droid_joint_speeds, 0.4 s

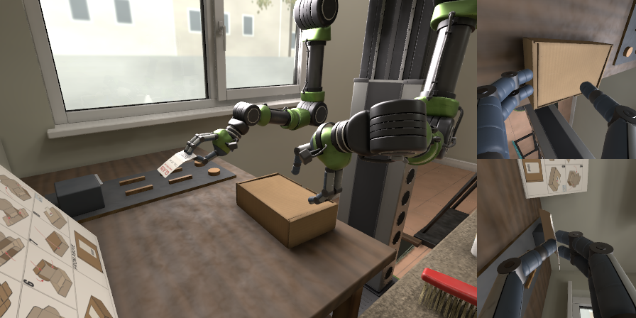R joints -1 -9 111 -2 -60 3, 615 -221 162, 99 -3 -13, 13 0 99, 0, tips 0 -7 144, 12 6 146, -12 7 146. L joints 12 11 99 76 -112 104, 499 140 161, -5 -50 -86, -8 -86 50, 63, tips 0 41 145, 12 -39 147, -12 -39 146. Torso joints 659. Base. Camera 926 487 410, -54 -77 -34, -82 57 -2

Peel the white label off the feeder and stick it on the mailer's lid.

[-0.76, -0.37, 0.31, -0.63, -0.11, 0.94, 1.00, 0.000, 0.000, 0.000, 0.000, 0.000, 0.000, 0.000, 0.000, 0.000, 0.00, 0.00, 0.00, 0.00, 0.00, 0.00, 0.50, 0.000, 0.000, 0.000, 0.000, 0.000, 0.000, 0.000, 0.000, 0.000, 0.000, 0.000, 0.000, 0.000]
